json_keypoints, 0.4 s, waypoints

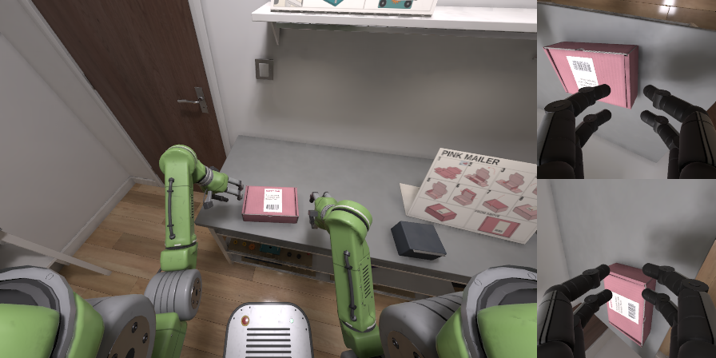R 432 -171 156, 60 -1 -80, -80 3 -60, 39, tips 18 -28 147, 18 28 146, -18 28 146, -18 -27 146. L 497 135 154, 23 -38 -90, 11 93 -36, 39, tips 19 28 147, 18 -27 146, -18 -28 146, -18 27 146. Base. Head 0 50. Camera 109 0 706, 64 0 -77, 0 -100 0
{"right": {"points": [359.8, -169.0, 252.2, 455.8, -171.6, 174.3, 408.7, -169.7, 138.6], "thumb": [18.2, -27.5, 146.7], "index": [18.4, 27.6, 146.2], "middle": [-18.4, 28.1, 146.4], "ring": [-18.4, -27.3, 146.1]}, "left": {"points": [469.5, 180.2, 262.1, 500.7, 162.7, 143.7, 493.9, 107.6, 165.1], "thumb": [18.7, 28.0, 146.9], "index": [18.4, -27.5, 146.3], "middle": [-18.4, -27.7, 146.5], "ring": [-18.4, 27.1, 146.2]}, "base": [0.0, 0.0, 0.000], "head": [-0.001, 0.872]}

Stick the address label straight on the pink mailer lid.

{"right": {"points": [368.2, -188.5, 268.8, 461.0, -191.9, 187.3, 412.4, -190.2, 153.4], "thumb": [18.2, -28.2, 145.9], "index": [18.4, 27.7, 146.2], "middle": [-18.4, 28.1, 146.3], "ring": [-18.4, -27.4, 146.1]}, "left": {"points": [457.6, 224.5, 279.6, 499.7, 220.3, 163.4, 492.0, 162.8, 178.1], "thumb": [18.7, 28.1, 146.9], "index": [18.4, -27.8, 145.8], "middle": [-18.4, -27.4, 146.0], "ring": [-18.4, 27.5, 146.3]}, "base": [-0.1, -0.1, 0.000]}
